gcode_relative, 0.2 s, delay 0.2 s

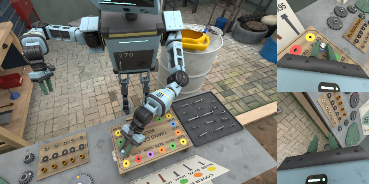R 344 -498 267, 43 0 -90, 89 -16 42, 33. L 667 -104 132, 53 -55 -65, -72 -69 -1, 23. Base. Camera 886 -35 838, -64 5 -77, 10 99 -2

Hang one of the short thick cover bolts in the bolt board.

T2 G91 G1 X0.0 Y0.0 Z0.0 A0.0 B0.0 C0.0 S37.3
